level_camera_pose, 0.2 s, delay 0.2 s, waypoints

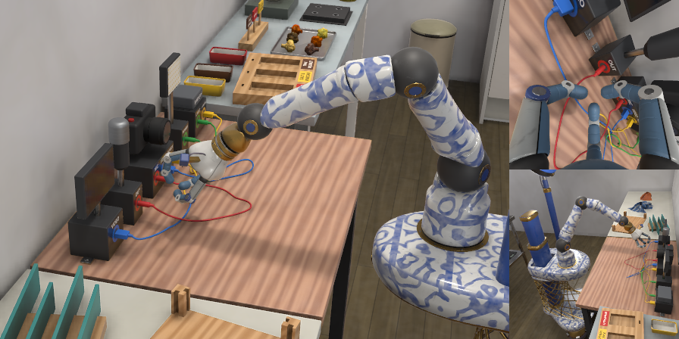R -141 895 1591, -67 73 16, -15 -34 93, 23, tips 0 -19 132, 17 10 133, -17 9 132. Base. Camera 989, 2 47 88, 100 -3 0
R465724648433573516485466593023t500500500i500500500m500500500 B500500500

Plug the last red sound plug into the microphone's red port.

R476715645455589511478477595022t500499500m499501501
